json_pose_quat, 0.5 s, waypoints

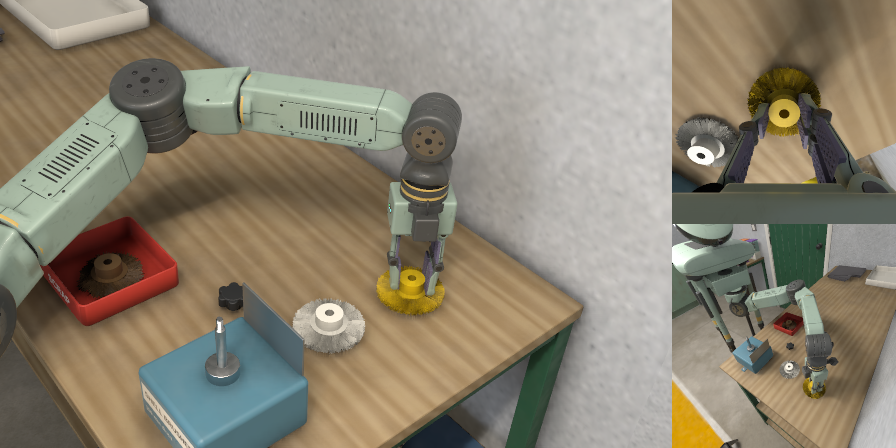R 815 -11 875, 0 0 -100, 92 -39 0, 36. Base. Camera 312 -716 1610, 37 70 -60, 90 -44 4
{"arm": {"position": [0.815, -0.011, 0.875], "rotation": [0.002, -0.833, -0.553, 0.000], "gripper": 0.036}, "base": [0.000, 0.000, 0.000]}

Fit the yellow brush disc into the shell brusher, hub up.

{"arm": {"position": [0.796, -0.016, 0.966], "rotation": [0.001, -0.833, -0.553, 0.000], "gripper": 0.032}}
